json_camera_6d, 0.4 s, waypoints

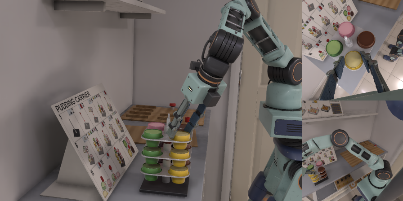R 86 81 998, -33 76 56, 81 -8 59, 53. Base. Camera 474, 3 -98 -20
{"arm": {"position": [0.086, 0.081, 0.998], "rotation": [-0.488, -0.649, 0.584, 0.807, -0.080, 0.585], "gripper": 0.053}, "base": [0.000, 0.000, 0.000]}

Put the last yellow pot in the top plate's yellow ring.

{"arm": {"position": [0.085, 0.082, 0.997], "rotation": [-0.482, -0.649, 0.589, 0.812, -0.078, 0.578], "gripper": 0.067}, "base": [0.000, 0.000, 0.000]}
